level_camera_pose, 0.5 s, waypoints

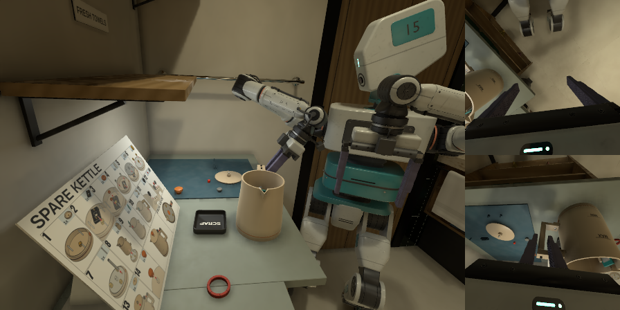R 128 339 713, -55 84 4, -8 -1 -100, 26. L 358 280 503, 0 100 0, 92 0 -40, 128. Base. Camera 1261, 2 35 94, 100 -5 0
R532585428445584504492499400026 L590570376500600500592500460128 B500500500

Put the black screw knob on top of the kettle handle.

R535575428446584504491500400036
